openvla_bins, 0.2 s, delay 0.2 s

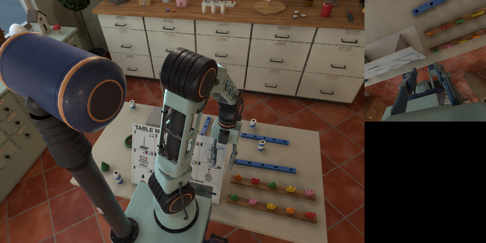R 157 159 990, 0 83 55, 92 21 -32, 53. Base. Camera 1065, -8 -69 -72

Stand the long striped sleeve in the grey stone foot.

91 124 139 125 130 133 94 128 128 128
